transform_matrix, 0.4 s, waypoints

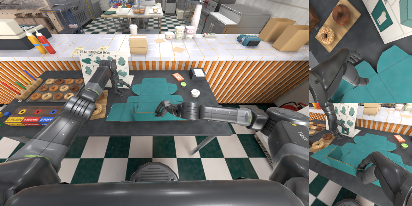R 393 -22 145, -9 57 -82, 100 7 -6, 0, tips 17 36 122, 21 48 124, 8 48 124, -13 47 121, -27 49 109. L 631 199 113, 6 -66 -75, 1 -75 67, 70, tips 15 -4 124, 21 -89 125, 4 -89 125, -12 -90 122, -27 -91 109. Base. Head -1 51. Camera 70 -2 655, 62 -1 -78, -2 -100 0
right matrix: -0.026 0.996 -0.087 0.393 0.820 0.071 0.567 -0.022 0.571 -0.057 -0.819 0.145; gripper: 0.000; thumb: 0.017 0.036 0.122; index: 0.021 0.048 0.124; middle: 0.008 0.048 0.124; ring: -0.013 0.047 0.121; little: -0.027 0.049 0.109
left matrix: 0.998 0.005 0.056 0.631 0.041 -0.747 -0.664 0.199 0.039 0.665 -0.746 0.113; gripper: 0.070; thumb: 0.015 -0.004 0.124; index: 0.021 -0.089 0.125; middle: 0.004 -0.089 0.125; ring: -0.012 -0.090 0.122; little: -0.027 -0.091 0.109
base: 0.000 0.000 0.000
head: -0.021 0.893

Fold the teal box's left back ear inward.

right matrix: -0.025 0.996 -0.088 0.393 0.821 0.071 0.566 -0.023 0.570 -0.058 -0.820 0.145; thumb: 0.020 0.069 0.105; index: 0.019 0.029 0.114; middle: 0.005 0.039 0.119; ring: -0.011 0.042 0.119
left matrix: 0.998 0.006 0.056 0.626 0.042 -0.747 -0.663 0.178 0.038 0.665 -0.746 0.047; thumb: 0.015 -0.005 0.124
head: -0.019 0.893
